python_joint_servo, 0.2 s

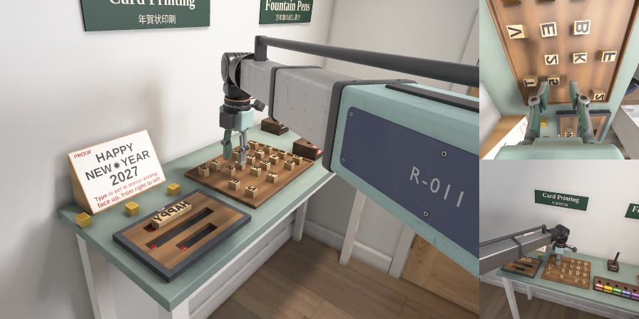R joints 79 87 154 154 0 -87 56, 203 -751 63, 0 0 -100, -71 70 0, 36. Torso joints 665. Base. Camera 294 6 434, -12 -89 -44, -99 11 5
arm.servo_j([1.370, 1.512, 0.154, 0.154, 0.000, -1.512, 0.978])
arm.gripper.move(0.036)
torso.move(0.665)
base.move(0.000, 0.000, 0.000)

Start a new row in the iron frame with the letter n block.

arm.servo_j([1.439, 1.516, 0.177, 0.177, -0.003, -1.512, 0.910])
